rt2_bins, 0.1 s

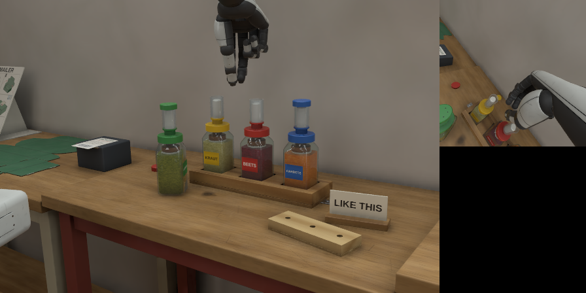R 585 -399 269, 6 0 -100, 100 2 6, 11, tips 22 51 176, 33 83 178, 9 83 177, -14 57 93, -31 55 84. Base. Camera -568 -695 393, 93 27 -24, 27 -96 -3

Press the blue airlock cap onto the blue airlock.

0 122 110 128 128 126 126 230 128 128 128 128 128 128 128 128 128 128 128 128 128 128 128 128 128 128
